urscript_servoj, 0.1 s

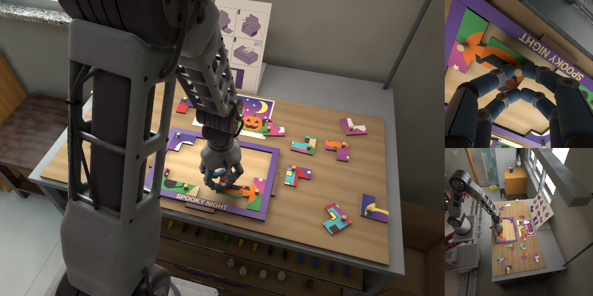R joints 10 21 136 0 22 -134, 612 -61 956, 0 0 -100, -56 83 0, 7, tips 19 -12 146, 18 11 146, -18 8 144, -18 -4 144. Torso joints 480. Base. Camera 156 -192 1677, 60 17 -78, 26 -97 -1
servoj([0.1665, 0.3725, 2.3811, 0.0072, 0.3839, -2.3409])
rq_move(241)
set_thumb([0.019, -0.012, 0.146])
set_index([0.018, 0.011, 0.146])
set_middle([-0.018, 0.008, 0.144])
set_ring([-0.018, -0.004, 0.144])
set_torso([0.480])
set_base([0.000, 0.000, 0.0000])

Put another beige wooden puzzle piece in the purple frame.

servoj([0.1951, 0.3815, 2.3952, -0.0131, 0.3613, -2.3420])
rq_move(255)
set_thumb([0.019, -0.005, 0.143])
set_index([0.018, -0.001, 0.141])
set_middle([-0.018, 0.001, 0.141])
set_ring([-0.018, 0.002, 0.141])
